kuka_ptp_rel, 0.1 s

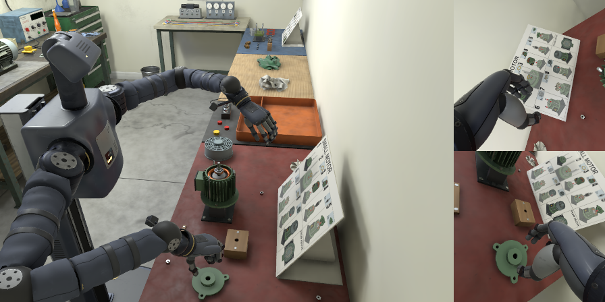R joints 59 84 -74 126 76 -41 -1, 438 -283 82, 7 -2 -100, 72 69 4, 56, tips 15 11 124, 24 83 125, 6 83 126, -10 40 66, -21 39 60. L joints 89 49 -80 100 81 -47 -6, 621 132 244, 35 -6 -93, -53 81 -25, 46, tips 15 -16 124, 21 -77 126, 4 -78 125, -13 -78 122, -28 -80 109. Torso joints 701. Base. Camera 513 -932 873, -1 84 -54, 100 1 -1

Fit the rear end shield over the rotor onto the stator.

R: PTP_REL {A1 -0.23, A2 -0.24, A3 -0.14, A4 -0.46, A5 0.37, A6 0.22, A7 -0.41}
R: GRIP(59.9)
